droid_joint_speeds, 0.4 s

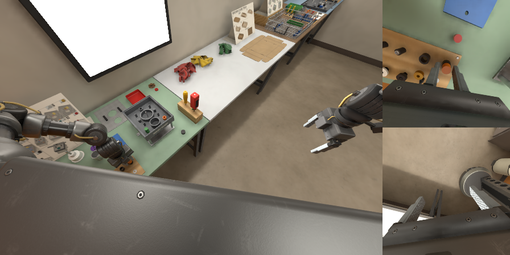R joints 115 64 -122 118 -77 5 -125, 420 -440 1127, 0 0 -100, -100 6 0, 110. L joints 63 63 -121 117 -42 -33 13, 278 399 857, 0 0 -100, 87 -50 0, 31. Torso joints 911. Base. Camera 118 10 1591, 51 7 -86, 15 -99 0

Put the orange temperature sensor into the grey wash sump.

[0.00, 0.00, 0.00, 0.00, 0.00, 0.00, 0.00, 0.00, 0.00, 0.00, 0.00, -0.01, 0.00, 0.00, 0.00, 1.00, 0.000, 0.000, 0.000, 0.000]
